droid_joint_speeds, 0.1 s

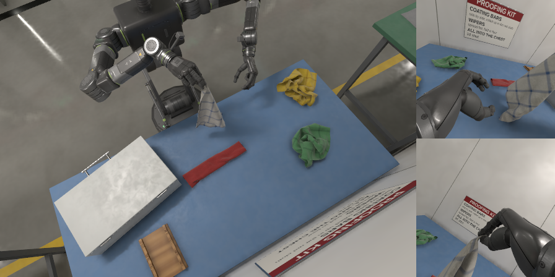R joints 104 25 -71 105 35 -67 71, 559 29 1282, 64 32 -70, 68 18 71, 0, tips 12 37 125, 25 44 123, 6 50 126, -10 43 56, -22 41 51. L joints 106 83 -111 119 74 -20 78, 484 255 1036, 23 -76 -60, -97 -25 -6, 44, tips 15 -17 124, 24 -76 125, 6 -76 125, -10 -41 66, -21 -40 59. Torso joints 288. Base. Camera 1054 -152 2019, -36 12 -92, 46 88 -6

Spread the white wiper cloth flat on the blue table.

[0.00, 0.00, 0.00, 0.00, 0.00, 0.00, 0.00, 1.00, 0.000, 0.000, 0.000, 0.000, 0.000, 0.000, 0.000, 0.000, 0.000, 0.000, 0.000, 0.000, 0.000, 0.000, 0.000, -0.65, 0.08, 0.28, 0.11, -1.92, 0.44, 2.01, 0.54, 0.000, 0.000, 0.000, 0.000, 0.000, 0.000, 0.000, 0.000, 0.000, 0.000, 0.000, 0.000, 0.000, 0.000, 0.000, 0.000, 0.000, 0.000, 0.00]
